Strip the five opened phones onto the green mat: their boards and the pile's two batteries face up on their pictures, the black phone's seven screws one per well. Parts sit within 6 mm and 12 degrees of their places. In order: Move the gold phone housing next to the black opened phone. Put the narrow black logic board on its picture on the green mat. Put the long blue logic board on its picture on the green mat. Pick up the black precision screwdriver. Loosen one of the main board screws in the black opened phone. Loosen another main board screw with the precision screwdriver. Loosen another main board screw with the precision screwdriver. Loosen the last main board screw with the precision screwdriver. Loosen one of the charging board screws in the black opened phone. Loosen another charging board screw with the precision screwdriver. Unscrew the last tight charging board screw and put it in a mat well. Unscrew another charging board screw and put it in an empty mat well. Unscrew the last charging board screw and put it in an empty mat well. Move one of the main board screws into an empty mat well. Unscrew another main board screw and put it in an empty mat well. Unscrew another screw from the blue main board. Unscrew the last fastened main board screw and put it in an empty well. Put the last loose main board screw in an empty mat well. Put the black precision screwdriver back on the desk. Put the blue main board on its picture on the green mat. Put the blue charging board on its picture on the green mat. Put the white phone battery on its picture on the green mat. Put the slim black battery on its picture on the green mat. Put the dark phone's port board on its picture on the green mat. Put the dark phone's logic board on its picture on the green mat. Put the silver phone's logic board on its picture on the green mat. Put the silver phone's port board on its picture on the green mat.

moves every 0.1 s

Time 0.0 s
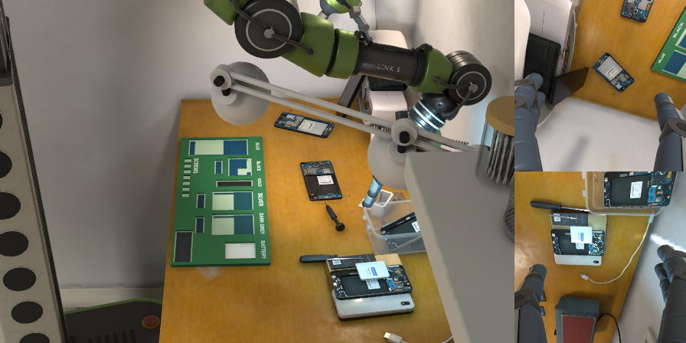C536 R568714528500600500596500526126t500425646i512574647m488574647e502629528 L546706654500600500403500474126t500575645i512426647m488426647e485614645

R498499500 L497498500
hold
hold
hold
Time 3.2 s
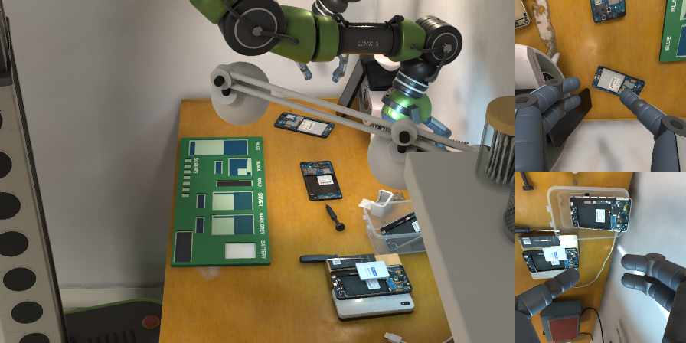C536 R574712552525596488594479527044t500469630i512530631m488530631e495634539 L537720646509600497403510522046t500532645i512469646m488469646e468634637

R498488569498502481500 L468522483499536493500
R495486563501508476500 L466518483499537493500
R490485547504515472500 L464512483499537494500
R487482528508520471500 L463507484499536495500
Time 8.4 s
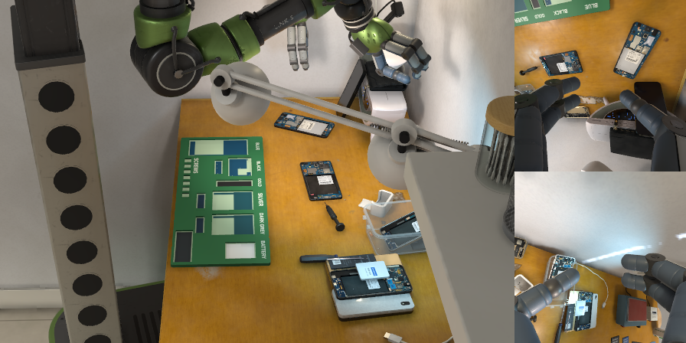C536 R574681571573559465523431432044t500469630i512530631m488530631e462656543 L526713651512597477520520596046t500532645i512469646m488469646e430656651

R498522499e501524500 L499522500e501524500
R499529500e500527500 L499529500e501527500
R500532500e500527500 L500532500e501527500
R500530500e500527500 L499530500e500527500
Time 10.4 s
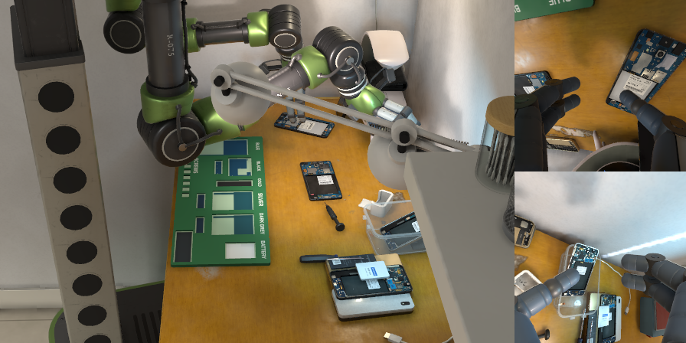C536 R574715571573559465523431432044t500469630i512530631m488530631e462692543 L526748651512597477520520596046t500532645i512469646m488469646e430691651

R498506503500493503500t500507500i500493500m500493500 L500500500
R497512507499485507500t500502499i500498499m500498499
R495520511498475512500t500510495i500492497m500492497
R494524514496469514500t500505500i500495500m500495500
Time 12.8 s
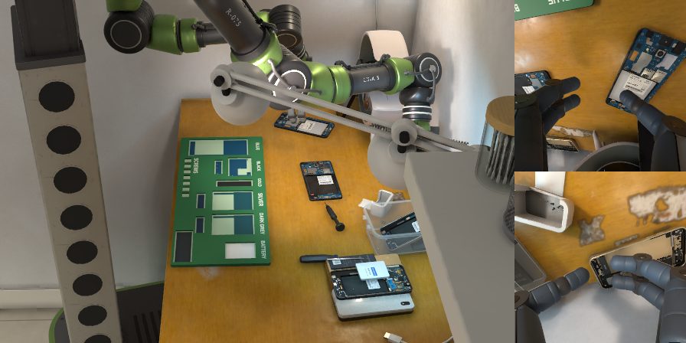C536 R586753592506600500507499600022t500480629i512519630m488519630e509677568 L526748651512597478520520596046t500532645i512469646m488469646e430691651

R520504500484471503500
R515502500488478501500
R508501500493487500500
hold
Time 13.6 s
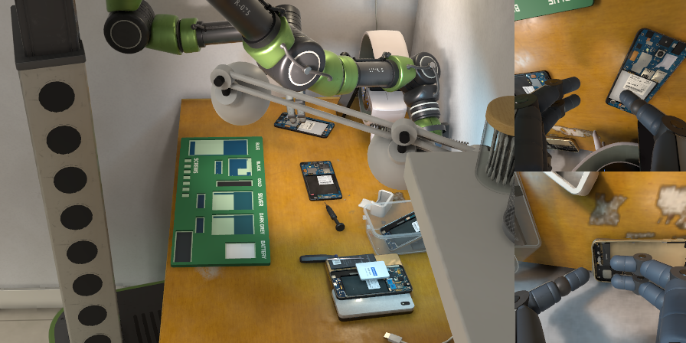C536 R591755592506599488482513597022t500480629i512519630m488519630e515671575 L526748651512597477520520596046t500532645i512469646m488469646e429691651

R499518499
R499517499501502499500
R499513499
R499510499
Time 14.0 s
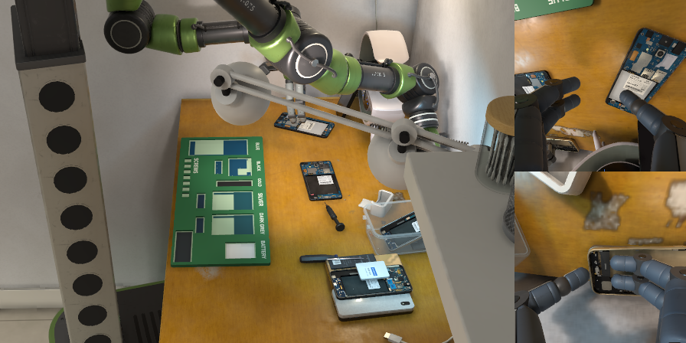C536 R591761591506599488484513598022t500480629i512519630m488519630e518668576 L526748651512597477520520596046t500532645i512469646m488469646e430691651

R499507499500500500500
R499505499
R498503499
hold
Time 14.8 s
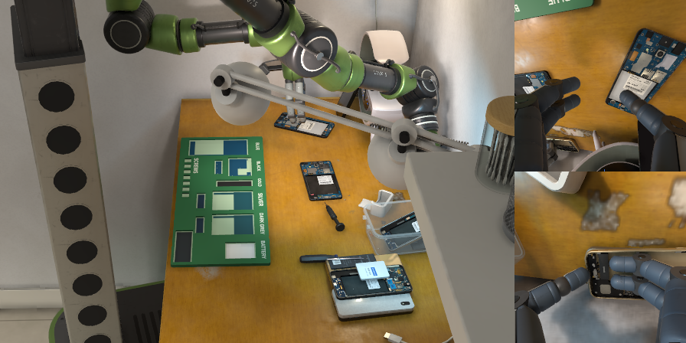C536 R591763592506599489483512598021t500480629i512518629m488518630e521666578 L526748651512597477520520596046t500532645i512469646m488469646e430691651

Rm500502502
R498501498i500503504
R498500498i500504504m500503502
hold
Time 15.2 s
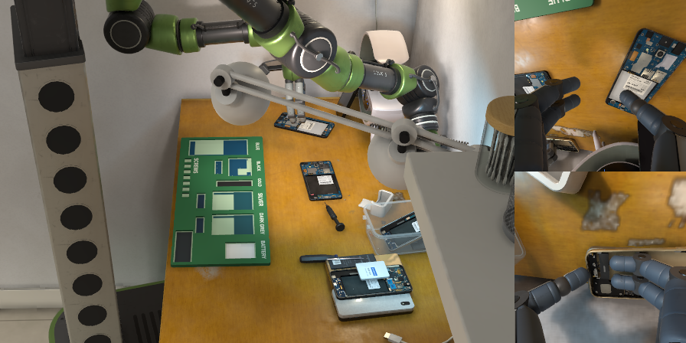C536 R591762592506599489484512598022t500480629i512518630m488519631e520666577 L526748651512597477520520596046t500532645i512469646m488469646e430691651

hold
Ri500504503
hold
hold
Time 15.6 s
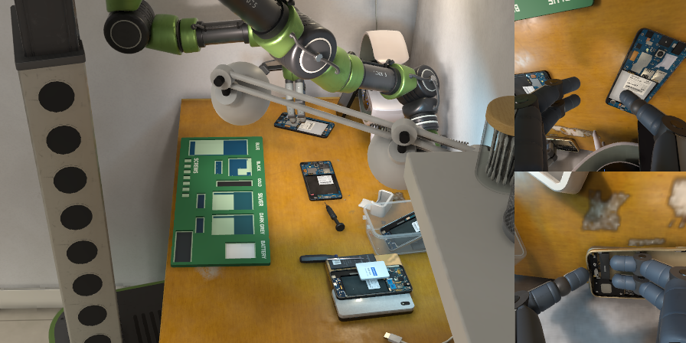C536 R591762592506599488484512598022t500480629i512519630m488520631e520666577 L526748651512597477520520596046t500532645i512469646m488469646e430691651

R498501499i500504503
R498500499
hold
Ri500505503
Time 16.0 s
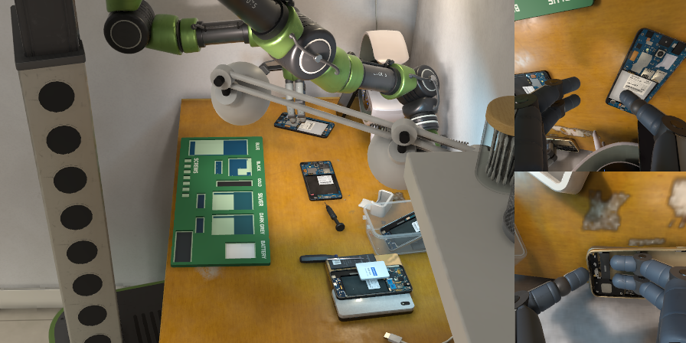C536 R591762591506599488484512598023t500480629i512519631m488520631e520667577 L526748651512597477520520596046t500532645i512469646m488469646e430691651

hold
hold
Rt500505500i500496500m500494499
Ri500495500
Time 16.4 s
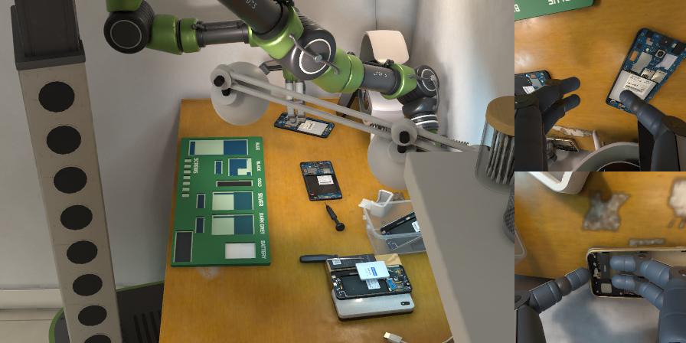C536 R591762592506599488484512598018t500482629i512518631m488518631e520667577 L526748651512597477520520596046t500532645i512469646m488469646e430691651

Rt500505500i500495500m500494499
Rt500505500i500495500m500495500
Rt500500501i500499500m500495500
Rt500503498i500498498m500498498
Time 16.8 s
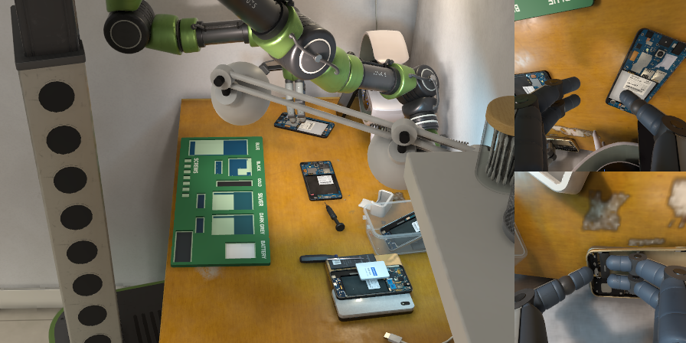C536 R591762592506599488484513598014t500484630i512515631m488514632e520667577 L526748651512597477520520596046t500532645i512469646m488469646e430691651

Rt500508494i500494496m500494496
Rt500513491i500491495m500491494
Rt500514491i500490495m500490494
hold
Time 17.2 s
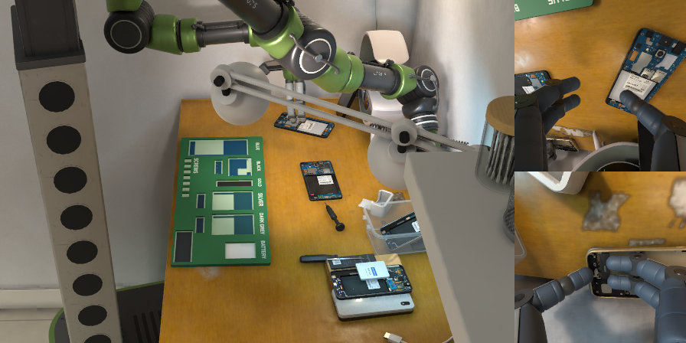C536 R591762592506599488484513598014t500484629i512515630m488515631e520667577 L526748651512597477520520596046t500532645i512469646m488469646e430691651

hold
R499497499
R499495499
R499492499
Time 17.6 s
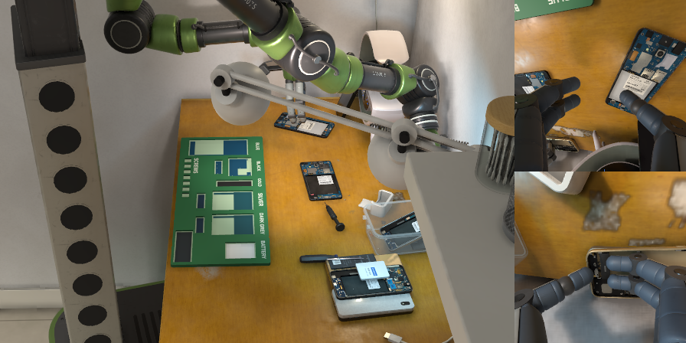C536 R591762591506599488484513598014t500484629i512515631m488515631e519667577 L526748651512597477520520596046t500532645i512469646m488469646e430691651

R499490500
R498485500
R498481500
R499484499
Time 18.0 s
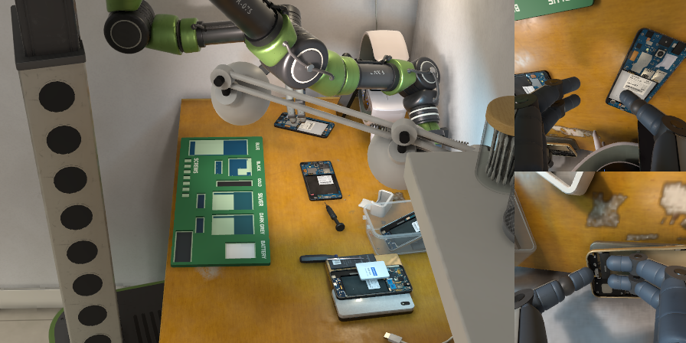C536 R591757592506599488484513598014t500484629i512515631m488515631e516670575 L526748651512597477520520596046t500532645i512469646m488469646e429691651

R499491499
hold
hold
hold
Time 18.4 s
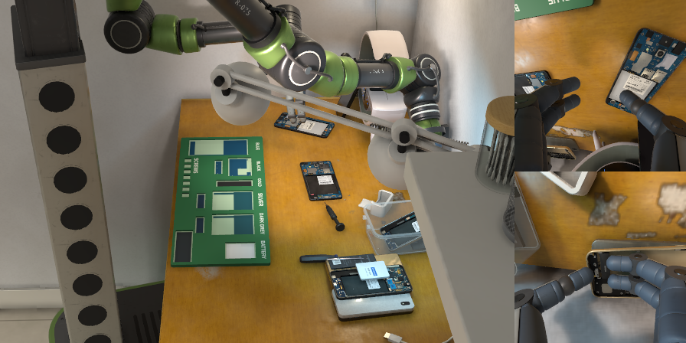C536 R591756591506599488483513598014t500484629i512515631m488515631e515671575 L526748651512597477520520596046t500532645i512469646m488469646e430691651

hold
R487497500500499500500 L501500495500505499500
R475494500500498500500 L504500491501510498500
R458491500500497500500 L507501485501516497500
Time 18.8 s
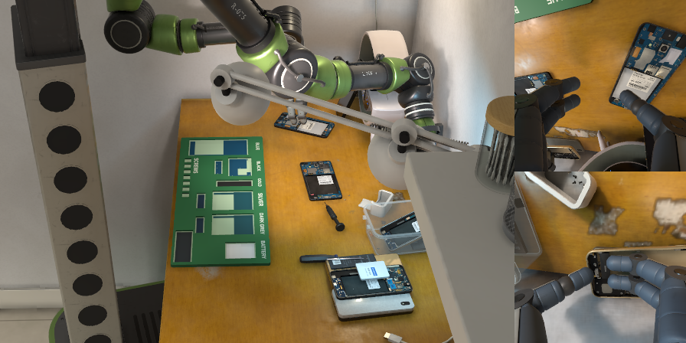C536 R587755592506599488482513598014t500484629i512515631m488515631e511674573 L527748650512597477526519595046t500532645i512469646m488469646e429691651

R449489500500496500500 L509501481502520496500
R443488501500495500500 L511502479501523495500
R442489502500496500500 L511502479501524495500
R445496509500498501500 L512502479500524495500
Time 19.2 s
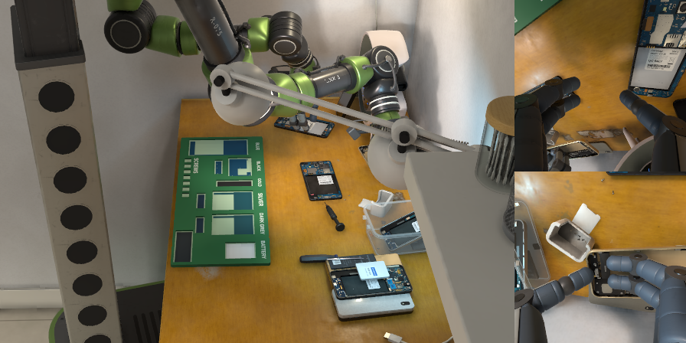C536 R568751592507599488477513596014t500484629i512515631m488515631e493685566 L531749643510596476551516584046t500532645i512469646m488469646e430691652

R451504516499500503500 L512501480500523495500
R466512520498503504500 L510501483500519496500
R480514520498504504500 L507501487500515497500
R492511513499504503500t500513493m500489494
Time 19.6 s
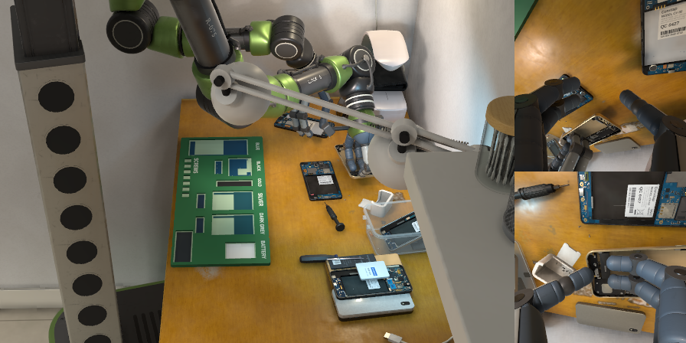C536 R557755598503599486480514597014t500484629i512515631m488515631e488686566 L534749637509596474569513571046t500532645i512469646m488469646e432692651

L501500496500504498500
L500499499500501499500
R499499500 L499499499
hold
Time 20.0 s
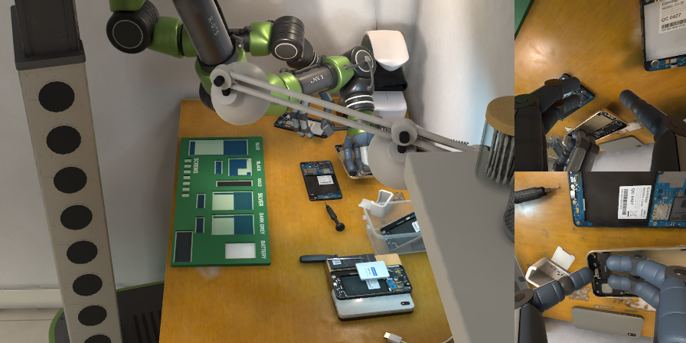C536 R557756599502599486481514597014t500484629i512515631m488515631e489686567 L534749637509596474571513570046t500532645i512469646m488469646e432692651

hold
hold
hold
R501500500
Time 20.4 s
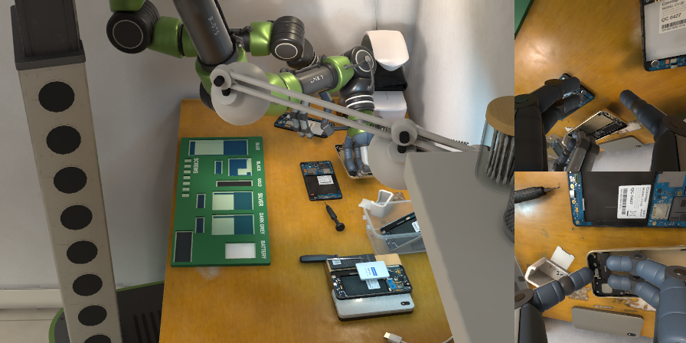C536 R557756600502599486481514597014t500484629i512515631m488515631e489685567 L535749637509596473570513570046t500532645i512469646m488469646e432692651

L499499500
hold
hold
hold
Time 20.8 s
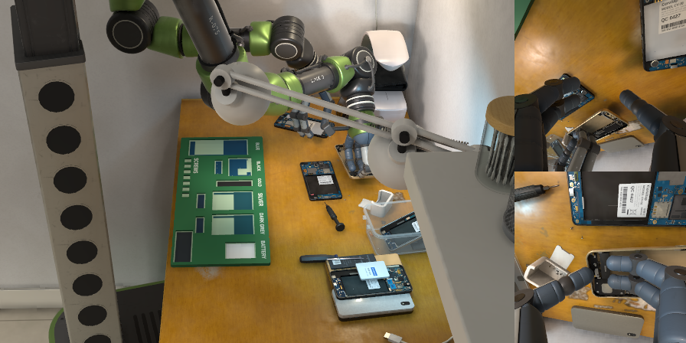C536 R557756600502599486481514597014t500484629i512515631m488515631e490685568 L534749637509596473570513570046t500532645i512469646m488469646e432692651

R499504500501500499500 L500500500
R499510499
R499514499502499498500
R500514499 L499499500
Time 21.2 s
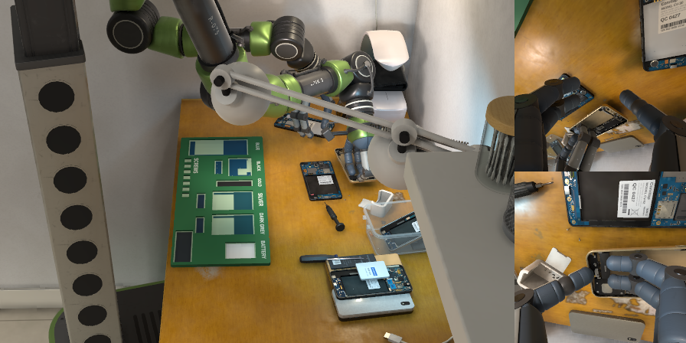C536 R557759600503599487480513597014t500484629i512515631m488515631e490685568 L535749637509596473570513570046t500532645i512469646m488469646e432692651

R499512499502499499500
R499509499
R499506500
R499504500
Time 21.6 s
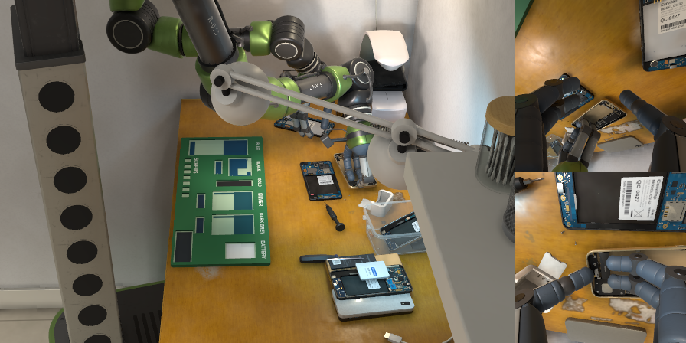C536 R557763600504599488480512597014t500484629i512515631m488515631e490685567 L535749637509596473570513570046t500532645i512469646m488469646e432692651

R500502500
hold
hold
R499499499
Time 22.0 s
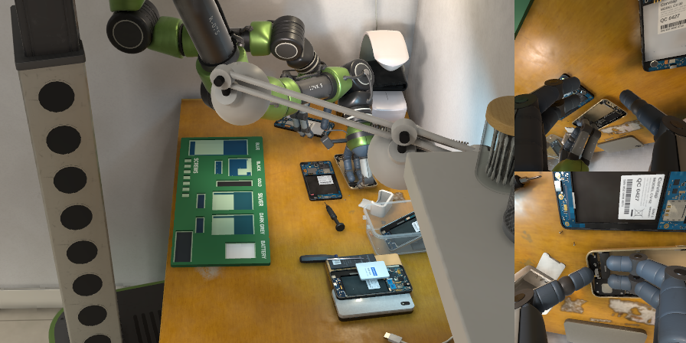C536 R557763600504599489480512597014t500484629i512515631m488515631e490685568 L535749637509596473570513570046t500532645i512469646m488469646e432692651

hold
hold
Rt500507497i500494498m500494497
Rt500501500i500499500m500499500
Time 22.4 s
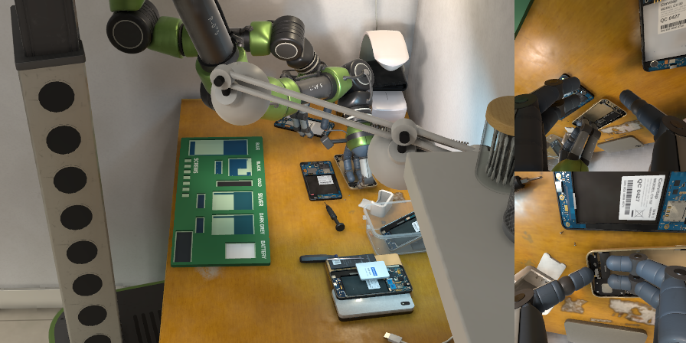C536 R557763599504599489480512597014t500484629i512515631m488515631e490685567 L535749637509596473570513570046t500532645i512469646m488469646e432692651

Rt500498500i500502500m500502500
Rt500497500i500503500m500503500
Rt500496500i500504500m500504500
hold
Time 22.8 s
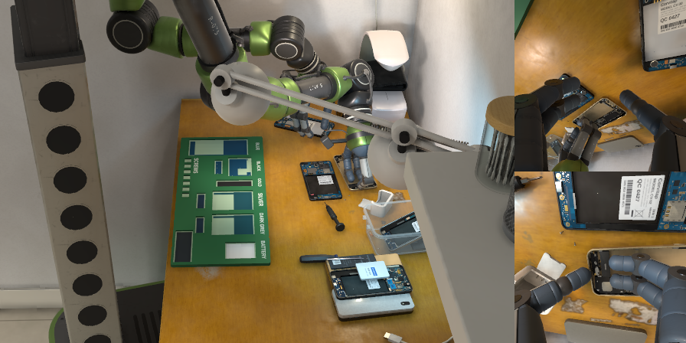C536 R557763599504599489480512597020t500481629i512518631m488518631e490685567 L535749637509596473570513570046t500532645i512469646m488469646e432692651

hold
hold
R499498500
R499494500
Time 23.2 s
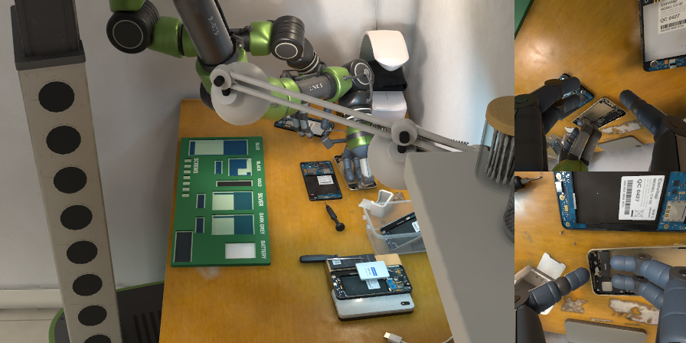C536 R557763600504599489480512597022t500480629i512519631m488519631e490685567 L535749637509596473570513570046t500532645i512469646m488469646e432692651

R499487500
R499478499
R499477499
R499484499
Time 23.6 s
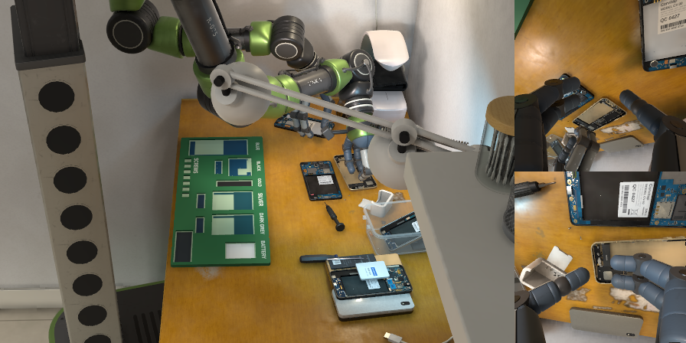C536 R557756599504599489480512597022t500480629i512519631m488519631e488686566 L535749637509596473570513570046t500532645i512469646m488469646e432692651

hold
hold
hold
R507498505503493499500t500496500i500504499m500504499 Lt500496500i500504500m500504500
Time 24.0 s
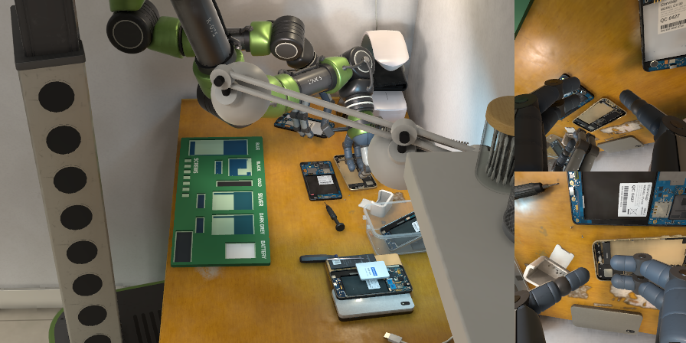C536 R557756600504599489480512597022t500480629i512519631m488519631e488686566 L535749637509596473570513570046t500532645i512469646m488469646e432692651

R516497510506486499500t500489500i500511499m500511499 Lt500488500i500511500m500512500
R526496516511477500500i500510500m500510500 Lt500488500i500511500
R531496518513472501500 Lt500488500i500511500m500512500
R525498513514468499500 Lt500495500i500504500m500505500
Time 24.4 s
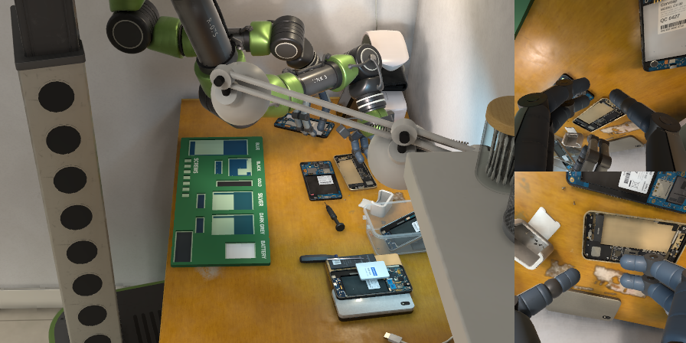C536 R566755605504600502455500589042t500470629i512529631m488529631e489686565 L535749637509596473570513570020t500518645i512481646m488482647e432692651

R514500505513466495500 L500498499t500496500i500504500m500505500
R503502498513465493500m500501500 L502496496502503500500t500499500i500500501m500501500
R498502494513465492500 L504493492504507500500t500493498i500505499m500505499
R496502493513466494500 L509491485507512500500t500499500i500503500m500502500
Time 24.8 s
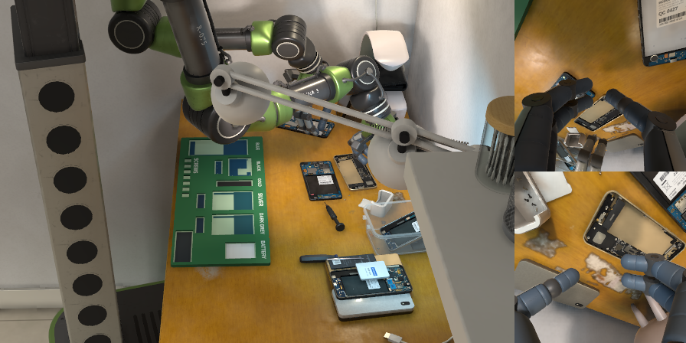C536 R568755605506598519423493563043t500469629i512529631m488530631e482689557 L536748636508597476573511567012t500514645i512484646m488486646e433692651

R494501493514466495500 L513489479510517499500t500495498i500505498m500504498
R485498495514466499500 L516487476512521498500t500502501i500501500m500499500
R474494497513466502500 L517487476513522498500
R462489499511466505500 L517489478513522497500
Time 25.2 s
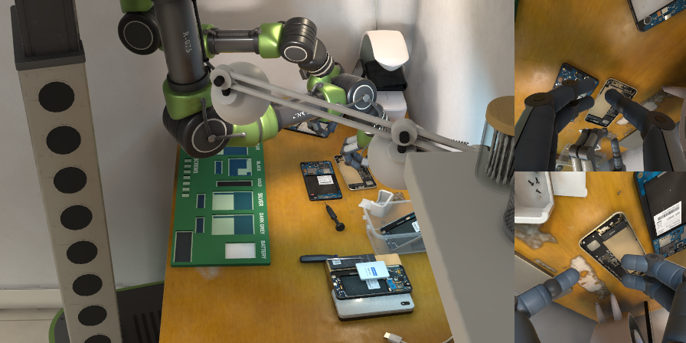C536 R562755604496594535405486527043t500469629i512529631m488530631e473691549 L541744628505599488587502549012t500515645i512485646m488486646e439691650

R457486500509467506500 L518493480513521496500
R463488501507473505500 L522499482511519496500
R475492501504482504500 L528506485508516496500
R487497501 L533514490506512497500
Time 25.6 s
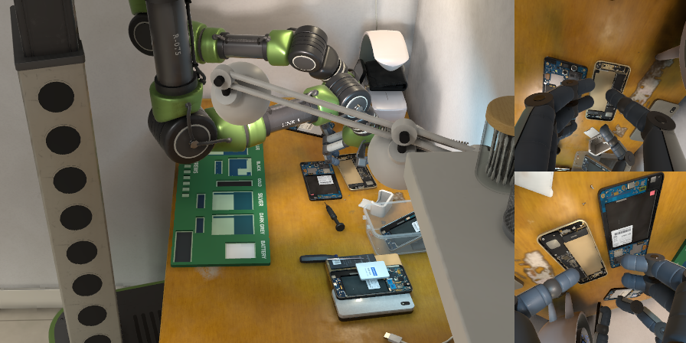C536 R550751605480590538402479497043t500469629i512529631m488530631e467692546 L549744623508600499596493528013t500515645i512485646m488486646e446691647

L534519494504509498500
R498500500500499501500 L528519498503507499500
R499500500 L520515500501505499500
L511509501
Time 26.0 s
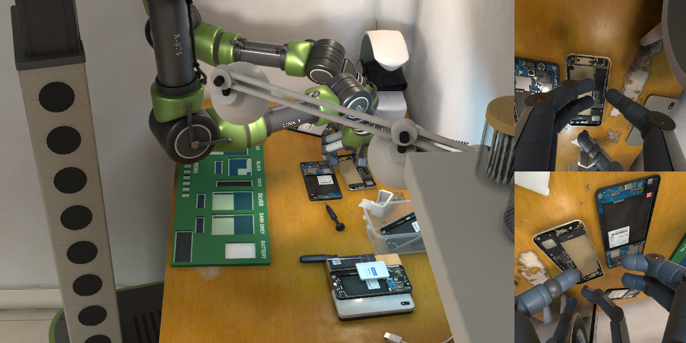C536 R550751605478590538402478495043t500469629i512529631m488530631e467692546 L559751622509600502598491520013t500515645i512485646m488486646e454689644

L504503500500501499500
hold
L499499500
hold
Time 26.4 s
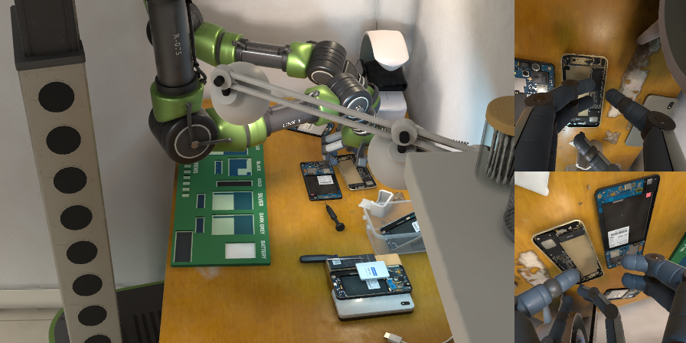C536 R550751605478590538402478495043t500469629i512529631m488530631e467692546 L560751622509600502598491520013t500515645i512485646m488486646e455689644

hold
R498505502 L499506500500500499500
R496511504 L498513499
R494515506 L497518499
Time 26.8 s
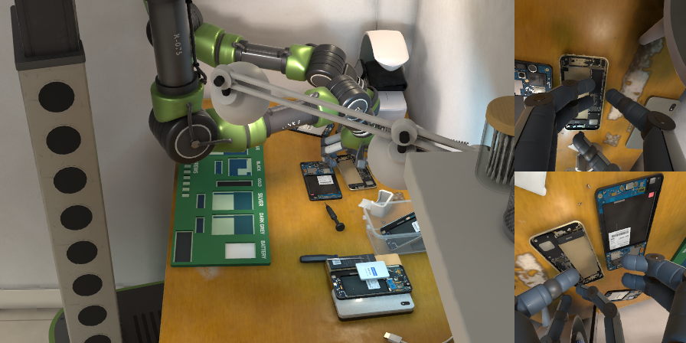C536 R549753605478590538403478495043t500469629i512529631m488530631e467692546 L559754622510599502598490520013t500515645i512485646m488486646e455689644

R494516507 L497518499
R494515506 L498514499
R495515505 L499511499
R497512503 L499508500
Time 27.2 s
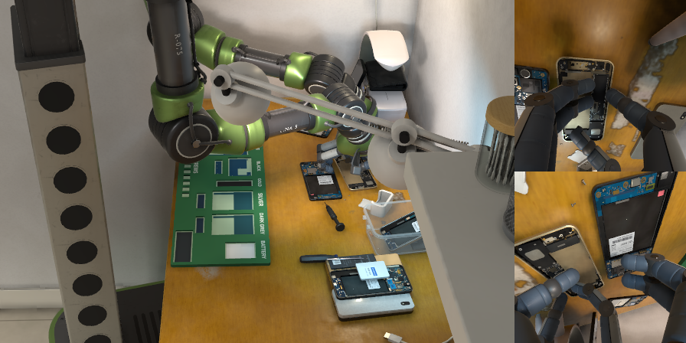C536 R548759607478590538403478495043t500469629i512529631m488530631e467692546 L559759621510599502598490520013t500515645i512485646m488486646e456689644

R498510502 L499506500
R499506501
hold
hold
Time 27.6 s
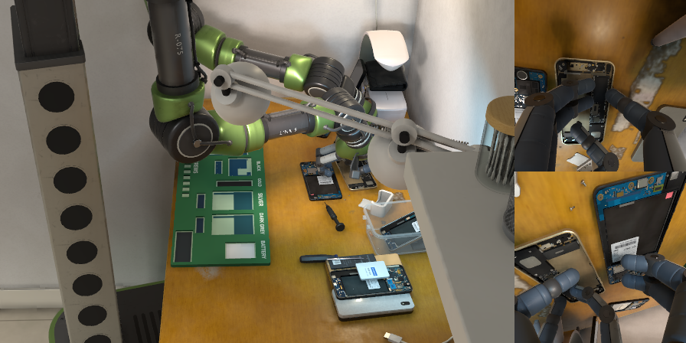C536 R548761608478590538403478495043t500469629i512529631m488530631e467692546 L559760621510599502597490520013t500515645i512485646m488486646e456689644

hold
Lt500496500i500503500m500503500
Li500504500
Lt500495500i500504500m500504500
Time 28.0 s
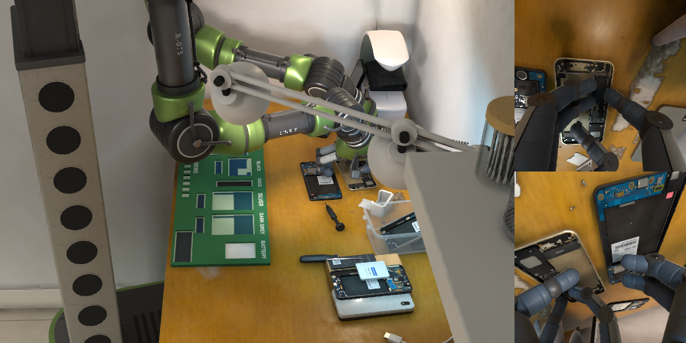C536 R548761608478590538403478495043t500469629i512529631m488530631e467692546 L559760621510599502597489520008t500513646i512488646m488488646e456689644

Lt500501500i500504500m500504500
Lt500497498i500502499m500502499
Lt500487494i500509496m500508496
Lt500476488i500516492m500516492
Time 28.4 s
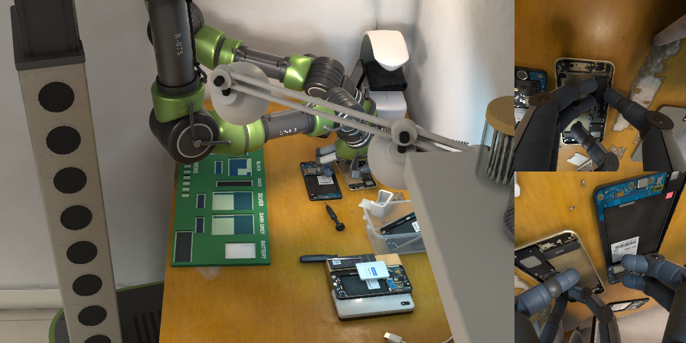C536 R548761608478590538402478495043t500469629i512529631m488530631e467692546 L559760621510599502597490520008t500513645i512488646m488488646e456689644

Lt500470482i500523489m500522489
Lt500470482i500523488
hold
hold
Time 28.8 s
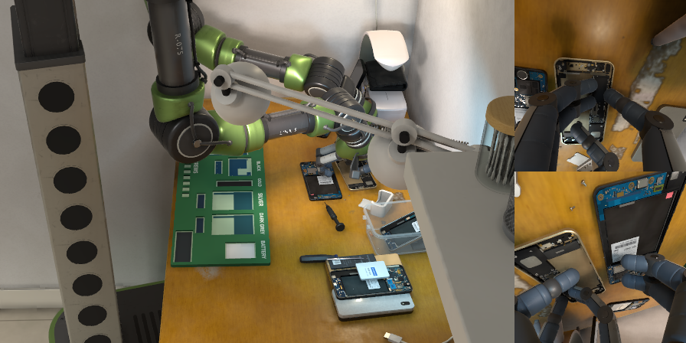C536 R548761608478590538402478495043t500469629i512529631m488530631e467692546 L559760621510599502597490520008t500513645i512488646m488488646e456689644

hold
hold
hold
hold
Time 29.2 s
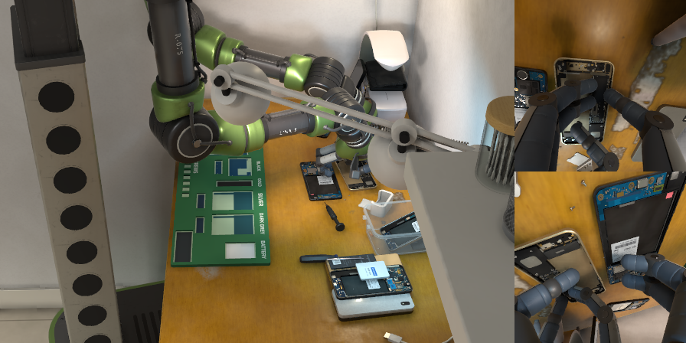C536 R548761608478590538402478495043t500469629i512529631m488530631e467692546 L559760621510599502597490520008t500513645i512488646m488488646e456689644

hold
hold
hold
hold
